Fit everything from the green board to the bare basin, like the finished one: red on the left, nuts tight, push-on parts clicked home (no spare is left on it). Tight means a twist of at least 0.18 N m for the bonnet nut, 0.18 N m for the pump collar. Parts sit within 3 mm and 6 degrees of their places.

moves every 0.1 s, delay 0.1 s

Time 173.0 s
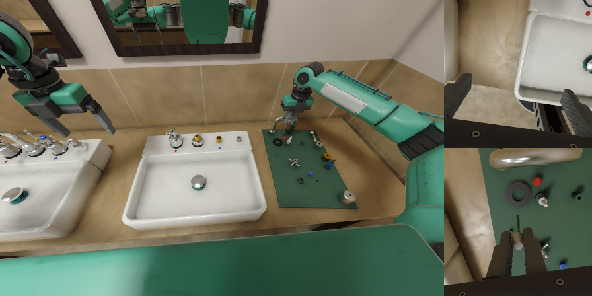C550 R570610386500600500600500509014e630567315 L410569325500600499600500507110e344544266

R443490497e469498527
R444490497e468497526
R443490496
R444490496
R443490497
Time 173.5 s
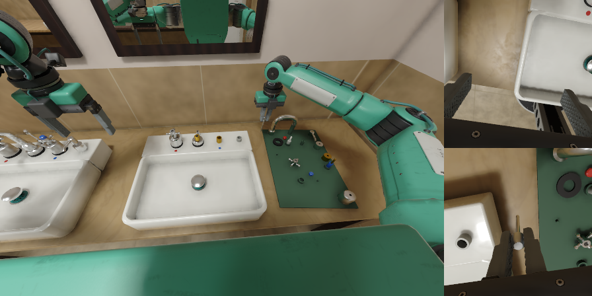C550 R540605384500600500600500509014e614566328 L410569325500600499600500507110e344544266

R444490497
R445490497
R444490497e455494519
R444490496e454491517
R445490496
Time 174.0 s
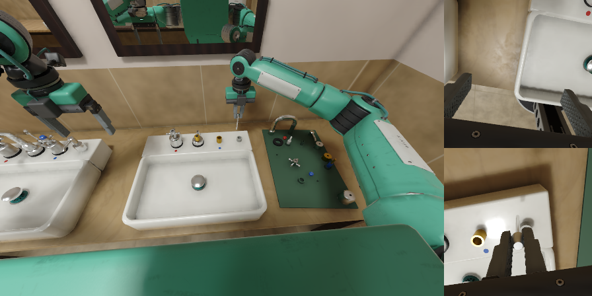C550 R510601383500600500600500509014e591563338 L410569325500600499600500507110e344544266

R444490496
R445490497
R444489497
R445491497
R451498497e452495501
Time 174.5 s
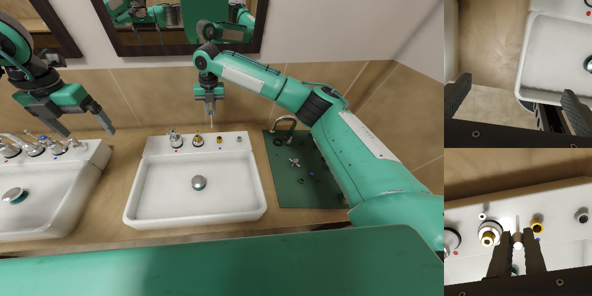C550 R481596381500600500600500509014e564560342 L410569325500600499600500507110e344544266

R461506497e462497499
R478511498
R493512499
R502509499
hold
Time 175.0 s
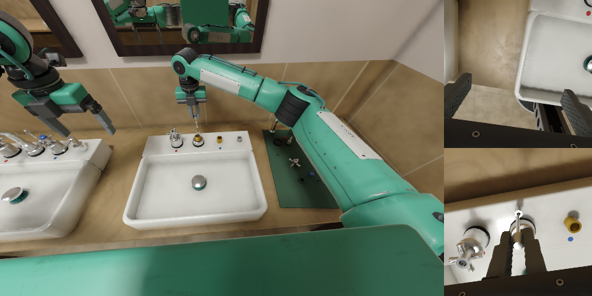C550 R470601380500600500600500509014e554561342 L411569325500600499600500507110e344543266

hold
hold
hold
hold
hold
R503498499
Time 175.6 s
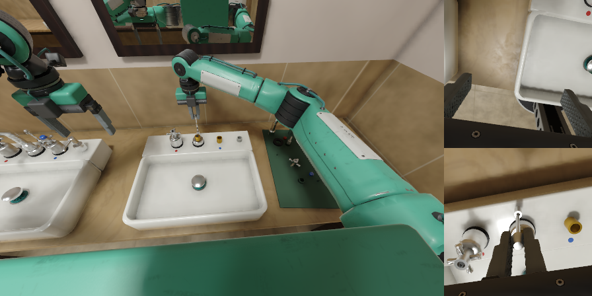C550 R470601380500600500600500509014e555561342 L411569325500600499600500507110e344544266

hold
R502499499
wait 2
R501500499
R501502499
R501504499
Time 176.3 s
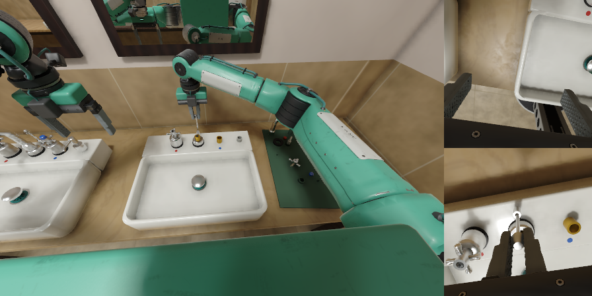C550 R470602381500600500600500509014e555561342 L411569325500600499600500507110e344544266

R501505499
R501505499
R501505499
R501505499
R501505499
